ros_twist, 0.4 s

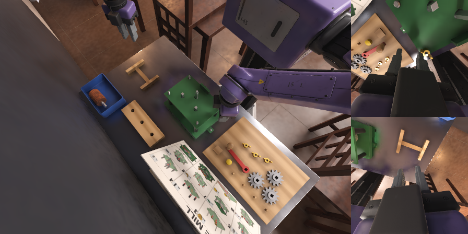R 494 -278 262, 0 1 -100, 54 -84 -1, 28. L 387 143 147, -1 0 -100, -65 -76 1, 36. Base. Camera 633 249 736, -16 -32 -93, -80 59 -6

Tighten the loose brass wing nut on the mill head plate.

right_twist: {linear: {x: 0.000, y: 0.000, z: 0.000}, angular: {x: 0.00, y: 0.00, z: 0.00}}
right_gripper: {position: 0.028}
left_twist: {linear: {x: 0.021, y: -0.069, z: -0.001}, angular: {x: 0.00, y: -0.01, z: 0.30}}
left_gripper: {position: 0.036}
cmd_vel: {linear: {x: 0.000, y: 0.000}, angular: {z: 0.000}}
